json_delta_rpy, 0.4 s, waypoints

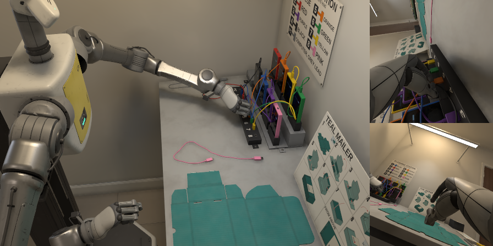R 273 -238 100, 84 31 -44, 46 -2 89, 9, tips 17 33 122, 18 68 124, 7 47 81, -11 44 71. L 736 261 61, 87 4 -49, -7 100 -3, 0, tips 18 -40 122, 19 -60 124, 7 -47 80, -11 -44 71. Base. Camera 398 -912 1025, 3 76 -65, 100 -8 -4

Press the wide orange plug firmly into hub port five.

{"right": {"position": {"x": 1.5, "y": -0.1, "z": -0.5}, "rotation": {"roll": 0.0, "pitch": 0.2, "yaw": 0.0}, "thumb": {"thumb_x": 0.2, "thumb_y": 0.1, "thumb_z": 0.0}, "index": {"index_x": -0.1, "index_y": -0.1, "index_z": 0.0}, "middle": {"middle_x": -0.1, "middle_y": 0.0, "middle_z": 0.1}, "ring": {"ring_x": -0.2, "ring_y": 0.2, "ring_z": -0.3}}, "left": {"position": {"x": -1.0, "y": -2.9, "z": -7.1}, "rotation": {"roll": -0.2, "pitch": 0.8, "yaw": -0.2}, "thumb": {"thumb_x": -0.1, "thumb_y": -2.9, "thumb_z": 0.4}, "index": {"index_x": -0.8, "index_y": -2.9, "index_z": -0.1}, "middle": {"middle_x": -0.1, "middle_y": 0.0, "middle_z": 0.1}, "ring": {"ring_x": 0.0, "ring_y": 0.0, "ring_z": 0.1}}}
